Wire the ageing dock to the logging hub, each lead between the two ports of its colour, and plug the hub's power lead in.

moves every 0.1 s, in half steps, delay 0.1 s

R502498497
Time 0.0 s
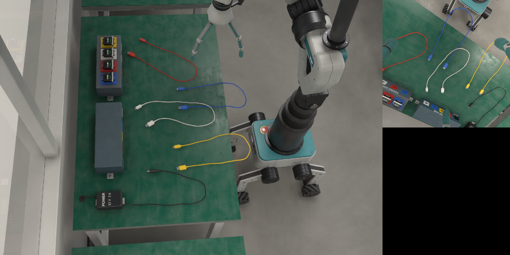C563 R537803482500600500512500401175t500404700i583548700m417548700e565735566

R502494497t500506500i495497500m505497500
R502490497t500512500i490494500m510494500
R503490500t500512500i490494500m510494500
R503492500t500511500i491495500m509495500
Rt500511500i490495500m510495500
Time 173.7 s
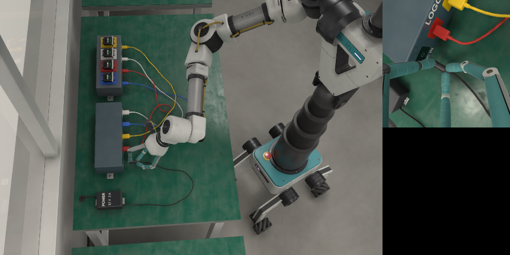C563 R470878403453588497588547505015t500472699i506502699m493503700e532804492

R487496497
R487496497
R488496499500502500500
R488496499
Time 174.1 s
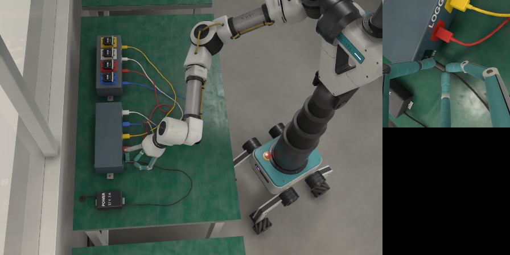C563 R468878403455589499589545501015t500472699i506502699m493503700e532804489

R491496498
hold
R497496500499498507500
R500494500500496513500
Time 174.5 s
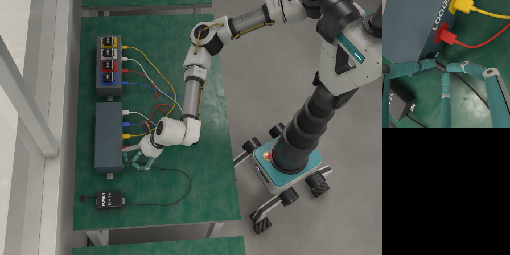C563 R466878403455589499589545500015t500473698i506503700m493504700e532803489

R502494501501494516500
R503492500499494517500
R502492501501494518500t500505499i485492494m515492493
R500494503500494520500t500502500m516492494
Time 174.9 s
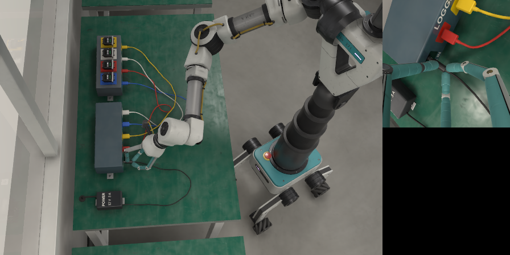C563 R466878403449586498586551503011t500480697i506502700m493503700e532804490

R502494501500494520500m516492494
R502496501501494518500i484493494e501502516
R502494501500496513500t500501500i483492494m516492494
hold
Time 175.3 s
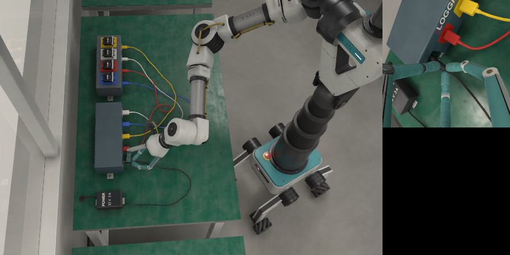C563 R466877403441581496581559505009t500481697i507502700m493502700e533806493

R497496500499500504500t500501500m517493494
R496496502t500501500
Rt500501500
Rt500501500i483493493m518493493
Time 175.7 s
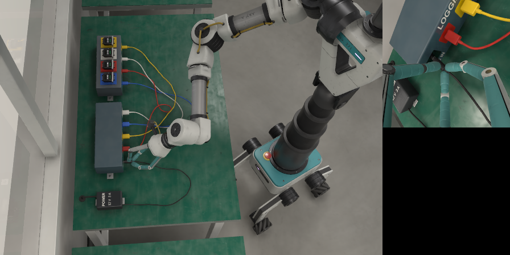C563 R467877403439579495579561506008t500483697i506501700m493501700e533806493

R503498500500500500500t500501500
hold
Ri482493493m518493493
R500496500t500501500
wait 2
R496496499t500506498i475490489m525490489
R492496501500500503500t500510497i471488487m529488487
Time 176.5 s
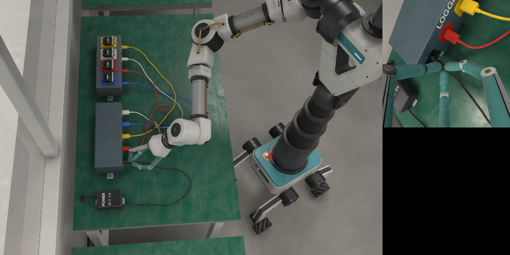C563 R467877403439579495579561506006t500485697i506499700m493499700e533806494

R486494502i470487486m530487486
R482494504t500507498
R479494504t500504499i472488487m528489487
R476494504t500498501i478491492m521492492
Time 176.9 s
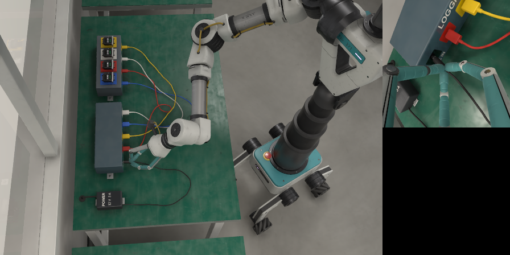C563 R466876402439579495579561506002t500490695i506499700m494499700e533805493

R475494503t500493503i484495495m516496495
R475492503
R473494502m516493494
R472496504t500501500i482489493m517490493
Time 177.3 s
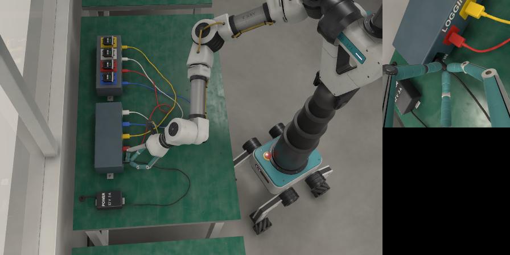C563 R465876402439579495579561506008t500484698i507505702m494504701e532805493

R472498504t500502499i480487492m518488492
R474498505t500503499i479486492m520486492
R479500504t500499500i483487493m516488494
R489502504
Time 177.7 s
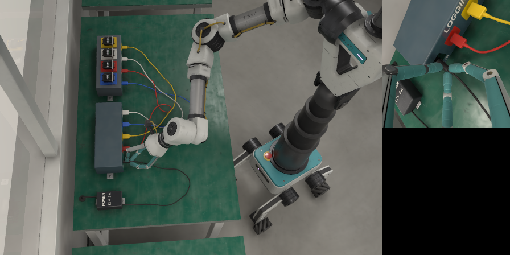C563 R464875402440580495579561507009t500486697i507507702m494507702e532804493

R500504503
R510508503i482487493
R512506501t500501500i481487493m517488493
R509504502t500502499i479489491m519490492
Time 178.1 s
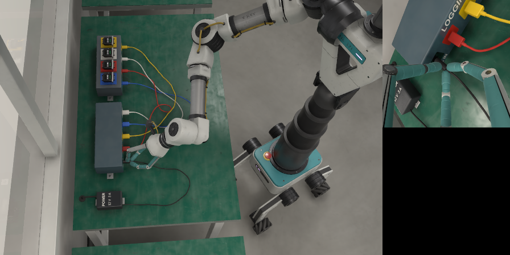C563 R465876402439579495579561506006t500484697i507501702m494500701e532805493

Rt500504499i478490491m521491491
Rt500504499i477491490m522492491
Rt500504499i475491490m524492490
Rt500505499i474491489m525491490
Rt500506498i473490488m526491488
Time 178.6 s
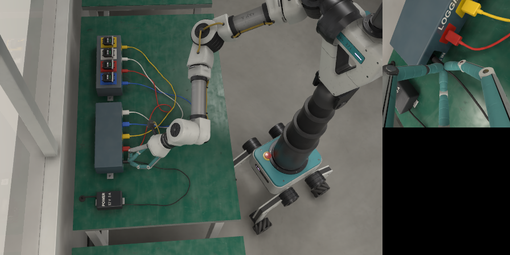C563 R466877402439579495579562506003t500489696i507498701m495497701e533806493

Rt500504499i477493490m522493490
R497498500t500500501i490500495m509501495
Rt500496503i503508498m496508498
R497498500t500495503i507510499m492510499
R500490500501500496500t500495502i508510499m491510499
R506476499500500490500t500497501m493506500
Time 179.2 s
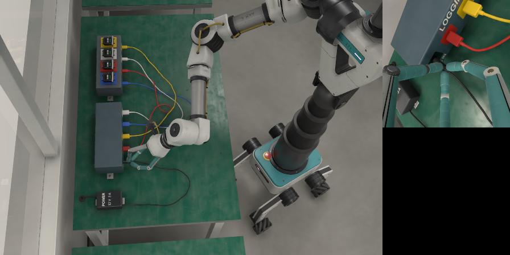C563 R465877403439579495579562506014t500485699i511506700m489506699e533806493

R512454501501500486500t500498501i502501500m498502500
R524436501502500484500t500498500i501500500m499500500
R542416502502500481500t500493500i506502501m495503501
R556400503502500478500t500488499i510506500m490505500
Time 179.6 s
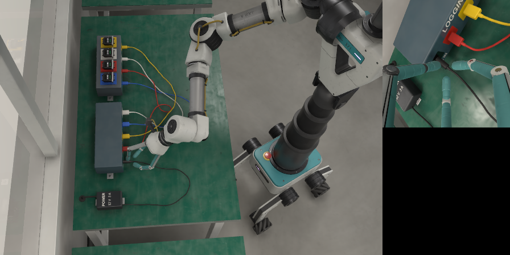C563 R468870403444583496583556506023t500482700i515509699m485509699e530801494

R570394504502500474500t500485500i514508500m486508500
R579392506502500471500t500487500i513507500m487507500
R588396504503500470500
R592398505503500470500
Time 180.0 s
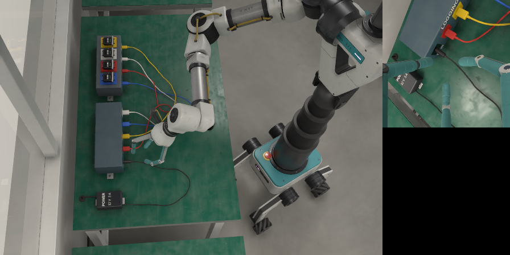C563 R477857404454589496589546507055t500466700i529517700m471517699e528797496

R590408504504500472500i501501500
R582418505503500477500
R568436504503500482500e488466499
R552452502501500488500e486458502
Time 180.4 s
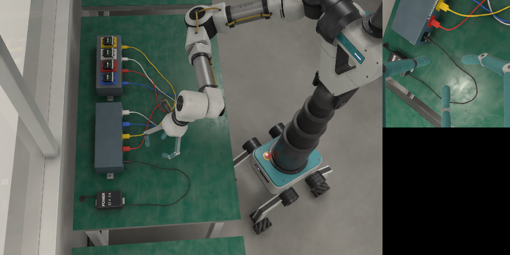C563 R492843404468595497595532507062t500463700i533519700m467519700e526791496

R536468503502500491500e486458505
hold
hold
hold
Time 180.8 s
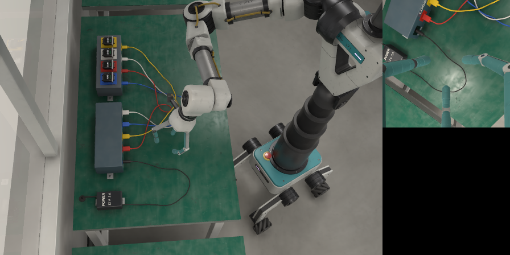C563 R499837405473596498596527507062t500463700i533519700m467519700e524785496

hold
hold
hold
hold
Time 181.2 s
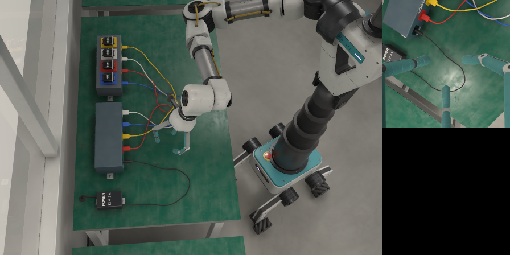C563 R499836405474597498596526507062t500463700i533519700m467519700e524785496

hold
hold
hold
hold
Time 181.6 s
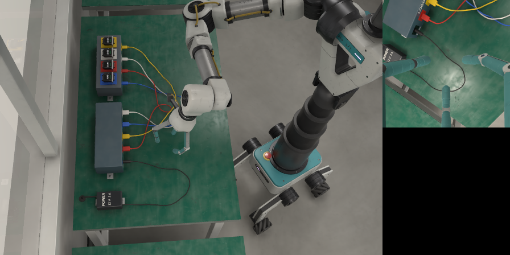C563 R499836405474597498596526507062t500463700i533519700m467519700e524785496

done
